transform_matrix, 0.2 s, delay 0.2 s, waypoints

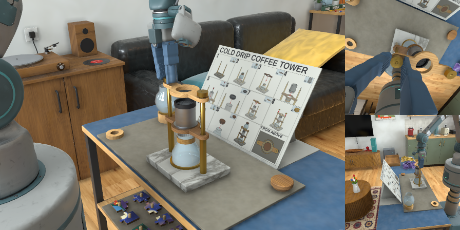R 495 160 259, 0 -9 -100, 7 -99 9, 27. Base. Camera 44 -644 542, 45 80 -39, 86 -50 -4
matrix: 0.998 0.066 0.004 0.495 0.066 -0.994 -0.091 0.160 -0.003 0.091 -0.996 0.259; gripper: 0.027
base: 0.000 0.000 0.000

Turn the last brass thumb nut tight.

matrix: 0.920 -0.389 -0.038 0.490 -0.391 -0.917 -0.080 0.162 -0.004 0.088 -0.996 0.259; gripper: 0.020
base: 0.000 0.001 0.000
